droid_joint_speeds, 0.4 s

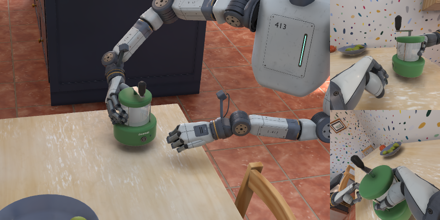R joints -31 79 -5 72 0 58 133, 362 -372 862, 11 91 -41, 99 -13 -1, 83, tips 14 -5 124, 20 93 126, 3 93 126, -13 93 122, -29 104 102. L joints 18 1 -59 87 18 -27 38, 363 -236 801, -5 -70 -72, -84 42 -35, 0, tips 21 -44 81, 17 -51 124, 6 -44 75, -10 -40 66, -22 -38 60. Torso joints 544. Camera 1621 402 1747, -76 -40 -51, -50 87 6

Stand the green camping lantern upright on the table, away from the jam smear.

[0.94, -0.27, -0.54, -0.51, -0.73, 0.75, 0.14, 0.29, 0.000, 0.000, 0.000, 0.000, 0.000, 0.000, 0.000, 0.000, 0.000, 0.000, 0.000, 0.000, 0.000, -0.006, 0.002, 0.06, -0.07, -0.04, -0.16, 0.05, 0.10, -0.03, 1.00, 0.000, 0.000, 0.000, 0.000, 0.000, 0.000, 0.000, 0.000, 0.000, 0.000, 0.000, 0.000, 0.000, 0.000, 0.000, 0.000]
